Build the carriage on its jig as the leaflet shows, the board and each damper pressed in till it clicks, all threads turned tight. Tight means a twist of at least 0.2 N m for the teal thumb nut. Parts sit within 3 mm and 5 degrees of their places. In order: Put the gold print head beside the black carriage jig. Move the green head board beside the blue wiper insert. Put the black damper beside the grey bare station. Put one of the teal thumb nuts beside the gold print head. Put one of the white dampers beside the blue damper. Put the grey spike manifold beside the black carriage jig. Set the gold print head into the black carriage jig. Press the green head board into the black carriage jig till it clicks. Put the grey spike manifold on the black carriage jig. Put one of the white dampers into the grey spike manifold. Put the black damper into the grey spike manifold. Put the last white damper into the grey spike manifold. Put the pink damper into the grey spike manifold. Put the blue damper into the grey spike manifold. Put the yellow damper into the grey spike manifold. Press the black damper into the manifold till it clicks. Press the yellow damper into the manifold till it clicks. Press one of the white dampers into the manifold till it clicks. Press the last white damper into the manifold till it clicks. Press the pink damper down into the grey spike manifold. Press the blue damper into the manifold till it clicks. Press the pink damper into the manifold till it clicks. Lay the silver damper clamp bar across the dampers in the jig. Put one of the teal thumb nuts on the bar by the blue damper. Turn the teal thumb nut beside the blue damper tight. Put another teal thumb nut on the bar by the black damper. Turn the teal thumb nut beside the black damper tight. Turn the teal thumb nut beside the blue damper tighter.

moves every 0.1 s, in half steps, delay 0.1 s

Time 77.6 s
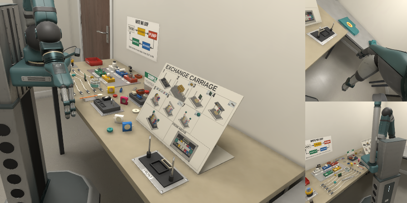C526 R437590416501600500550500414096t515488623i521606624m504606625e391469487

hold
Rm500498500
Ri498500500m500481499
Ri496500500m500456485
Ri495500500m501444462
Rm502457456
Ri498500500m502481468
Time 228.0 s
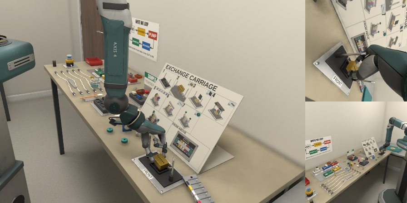C526 R513627408528587460583499556018t516524624i515568625m507545562e468492410

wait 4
R498500501499498498500
R497502499
R496506500496498498500
R497508499498498497500
R498510501
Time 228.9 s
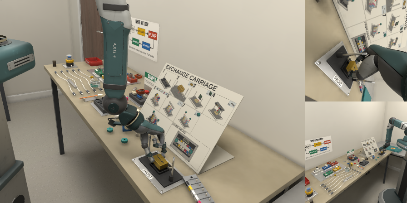C526 R513628408529586459582499557018t516524624i515568625m507545562e469493410

R500512500
R501508497
R501504497
R499504498
R498506501
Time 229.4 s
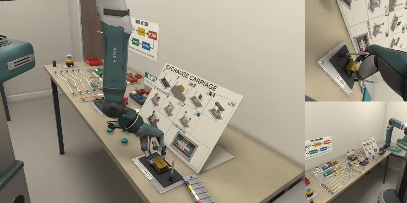C526 R513630408530586459582498557018t516524624i515568625m507545562e469496410

R498510501
R498514501t500513497
R498512501497498499500
R497512499497498499500
hold
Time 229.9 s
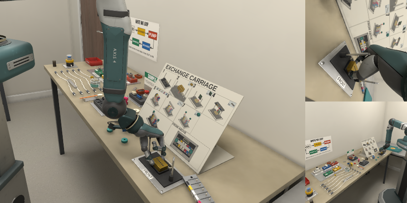C526 R513631408530586459582498557018t514524624i515567625m507545562e470496411

hold
R498504497
R498500497
R498500497
R500500496
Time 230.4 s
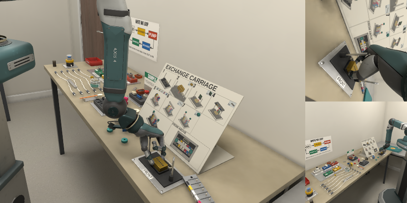C526 R513631408530586459582499557018t514524624i515567625m507545562e469496410

R500506496
R499510498
R497512502
R496512505
R497512502499498498500
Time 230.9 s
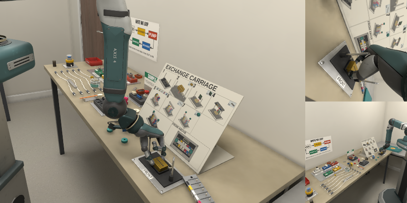C526 R513631408530586459582499557018t514524624i515567625m507545562e470496411

hold
hold
R497504499
R496498498
R498498497
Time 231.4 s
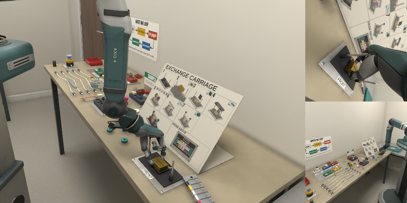C526 R513631409529587459582499557018t514524624i515567625m507545562e469496411

R498500497
R499506498
R499510498
R498510501
R497512502
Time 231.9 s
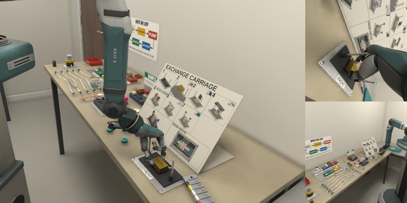C526 R513631408530586459582499557018t514524624i515567625m507545562e469496410

hold
hold
R497504499
R497498499
R498498497
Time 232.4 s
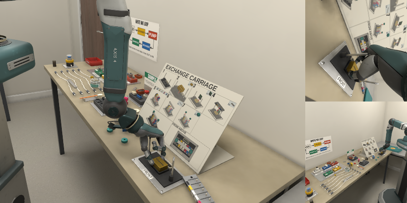C526 R513631408529586459582499557018t514524624i515567625m507545562e469496410

hold
R497506499t503514497
R498510501
R498512504
hold
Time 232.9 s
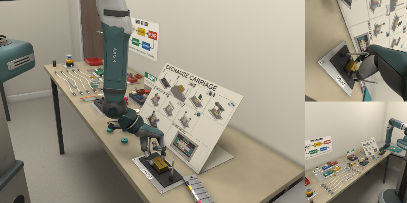C526 R513631408530586459582499557018t516524624i515567625m507545562e469496410

R497512502
hold
hold
hold
R497504499
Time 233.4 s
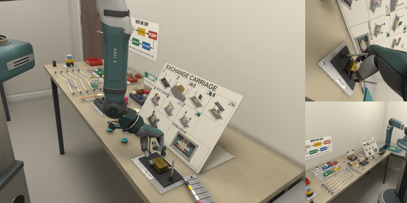C526 R513631409529586459582499557018t515524624i515567625m507545562e470496411

R497496499
R497488499
R499482498
R499482498500500500500
R502488496500502504500
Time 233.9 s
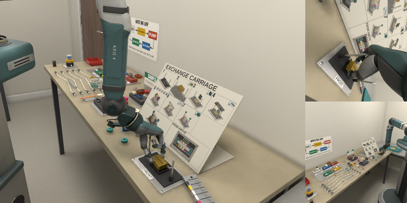C526 R512628409530586459582499558018t516524625i515567625m507545562e469494411

Rt500514497
hold
hold
R498502501499500498500
R500504500498498497500
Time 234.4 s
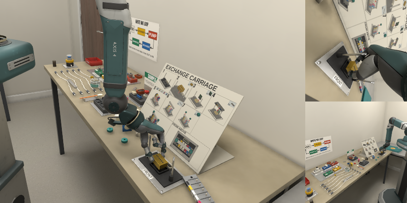C526 R513627408528587459582500557018t516524624i515567625m507545562e468492410

R500508500497496495500
R500508500497496495500
R500510500
R500510500
R502506499
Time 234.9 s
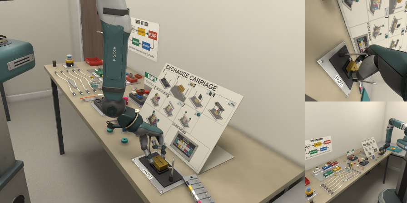C526 R513630408532585458581499559018t516524624i515567625m507545562e469495411

R501504497
R499506498
R500508500
R500512500
R499516498
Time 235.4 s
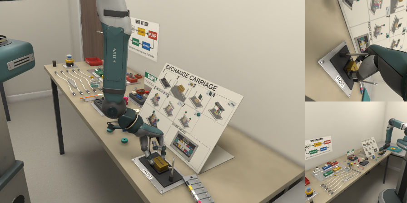C526 R513631408532585458581499559018t516524624i515567625m507545562e470496411

R499516498
hold
hold
R498506497
R498500497
R498500497
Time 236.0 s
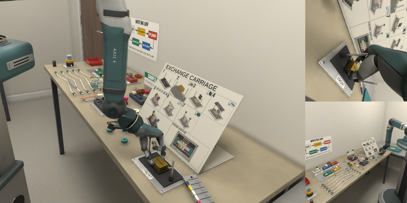C526 R513631408531585458581499558018t515523625i515567625m507545562e469496411

R498502497
R499508498
R497512499
R497514502
R498516504499498498500
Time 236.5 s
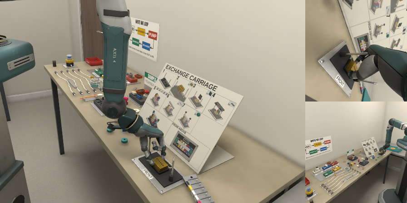C526 R513631408531585458581499558018t515523625i515567625m507545562e470496410

R498516504
hold
hold
hold
R499506498
